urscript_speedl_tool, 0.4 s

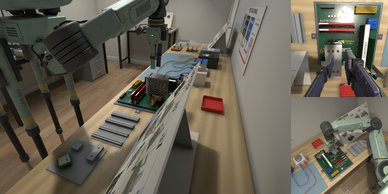R 40 222 659, 0 100 1, 37 -1 93, 23. Base. Camera 410, 0 51 86, 100 -1 0

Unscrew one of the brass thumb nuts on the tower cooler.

speedl(in_tool([-0.035, -0.035, 0.005, 0.00, 0.00, 0.00]), a=5)
rq_move(206)
set_base([0.000, 0.000, 0.000])
